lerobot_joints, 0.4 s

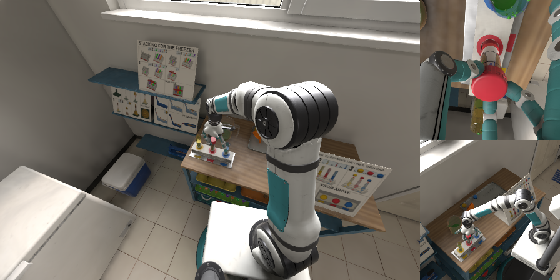R joints -30 24 105 2 49 -98, 513 265 173, 1 3 -100, -60 80 2, 33, tips 0 -24 145, 93 -30 144, 14 19 146, -14 20 146, -95 -31 143. Torso joints 740. Base. Camera 15 200 819, 61 10 -79, 16 -99 0
{"j1.pos": -29.5, "j2.pos": 24.4, "j3.pos": 105.2, "j4.pos": 1.9, "j5.pos": 49.1, "j6.pos": -98.3, "grip.pos": 21, "thumb_x.pos": 0.0, "thumb_y.pos": -24.3, "thumb_z.pos": 145.2, "index_x.pos": 93.3, "index_y.pos": -30.2, "index_z.pos": 143.8, "middle_x.pos": 14.4, "middle_y.pos": 19.5, "middle_z.pos": 145.6, "ring_x.pos": -14.5, "ring_y.pos": 20.1, "ring_z.pos": 145.6, "little_x.pos": -94.8, "little_y.pos": -30.8, "little_z.pos": 143.3, "t1.pos": 740.0, "forward.pos": 0.0, "left.pos": 0.0, "turn_left.pos": 0.0}

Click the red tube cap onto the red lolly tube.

{"j1.pos": -29.6, "j2.pos": 24.3, "j3.pos": 105.2, "j4.pos": 1.8, "j5.pos": 49.1, "j6.pos": -98.2, "grip.pos": 11, "thumb_x.pos": 0.0, "thumb_y.pos": 5.7, "thumb_z.pos": 125.2, "index_x.pos": 93.2, "index_y.pos": -30.2, "index_z.pos": 143.9, "middle_x.pos": -2.7, "middle_y.pos": -3.5, "middle_z.pos": 128.5, "ring_x.pos": 2.5, "ring_y.pos": -2.9, "ring_z.pos": 128.6, "little_x.pos": -99.5, "little_y.pos": -32.4, "little_z.pos": 139.7, "t1.pos": 739.0, "forward.pos": 0.0, "left.pos": -0.1, "turn_left.pos": 0.0}
